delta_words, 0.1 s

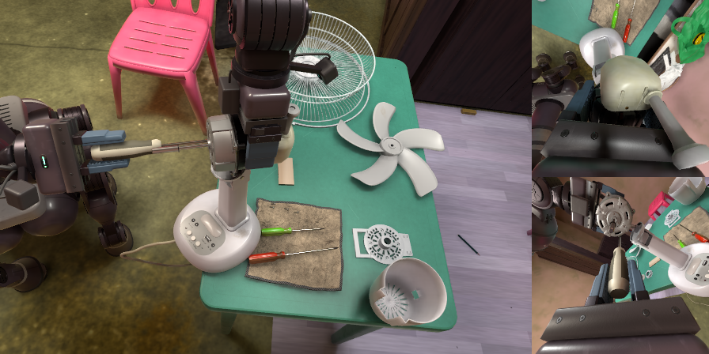R -170 422 285, 97 4 24, 12 76 -64, 25. L 21 393 295, -2 97 -23, 24 -22 -95, 74. Camera 1447, 9 86 51, 99 -10 0

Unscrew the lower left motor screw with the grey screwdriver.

R right 5 away 2 tipaway 0 close 25 L left 3 up 2 near 1 tipleft 1 close 9
